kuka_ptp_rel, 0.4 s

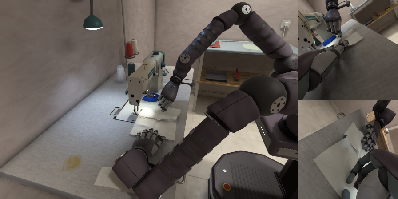R joints -13 47 11 94 19 16 -103, 643 57 759, 43 2 -90, -5 100 0, 3, tips 16 28 122, 16 57 123, 7 35 79, -9 32 70, -22 32 63. L joints 25 60 -22 62 -133 -87 42, 630 356 710, -1 -32 -95, -11 94 -31, 32, tips 61 -118 83, 27 -159 110, 4 -171 116, -18 -161 111, -41 -136 96. Torso joints 403. Camera 510 798 1261, 23 -83 -51, -96 -27 0

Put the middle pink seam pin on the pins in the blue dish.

R: PTP_REL {A1 -0.57, A2 -0.90, A3 -0.39, A4 0.05, A5 -0.11, A6 0.73, A7 0.70}
L: PTP_REL {A1 0.01, A2 -0.04, A3 0.00, A4 0.06, A5 0.00, A6 0.01, A7 -0.03}
L: GRIP(16.4)
L: SET_middle({middle_x 0.0, middle_y 0.5, middle_z 1.8})
